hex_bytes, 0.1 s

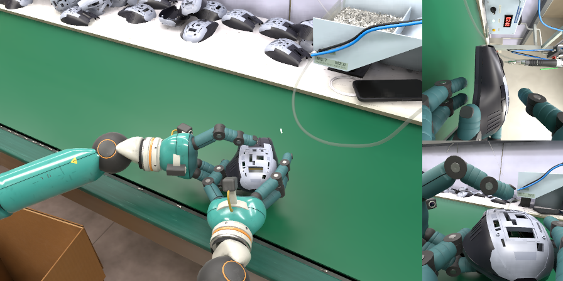R 23 548 573, 18 2 98, 98 -14 -17, 85, tips 0 -35 146, 12 73 147, -12 60 147. L 27 535 580, 100 5 -9, 4 -100 -4, 65, tips 0 42 145, 12 -41 146, -12 -40 147. Camera 618, -4 65 76, 100 6 0

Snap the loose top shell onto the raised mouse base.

80080180080080080071C8008008008008008008008008007FD8037978008008007B2800800800800800800800800800
